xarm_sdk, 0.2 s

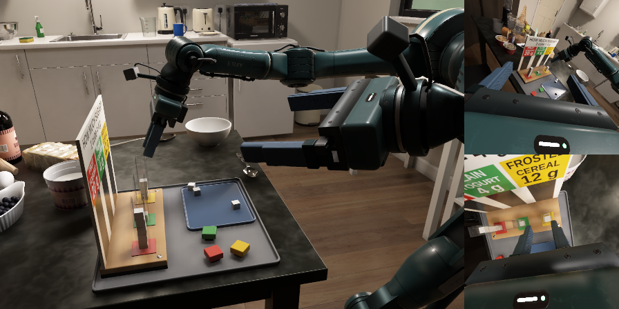R 680 -229 158, 43 5 -90, 13 -99 1, 37. L 481 116 316, 74 -63 -22, -60 -77 20, 110. Base. Camera 572 501 454, -9 -91 -40, -99 10 -2
right.set_servo_cartesian([680.4, -228.6, 158.4, 179.6, -25.4, 7.6])
right.set_gripper_position(289)
left.set_servo_cartesian([480.9, 115.8, 316.4, 138.2, -72.6, 2.7])
left.set_gripper_position(850)
base.move(0.0, 0.0, 0.0)

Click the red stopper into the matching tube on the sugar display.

right.set_servo_cartesian([645.2, -197.4, 157.5, 180.2, -25.5, 9.6])
left.set_servo_cartesian([480.9, 116.0, 316.3, 138.2, -72.6, 2.7])
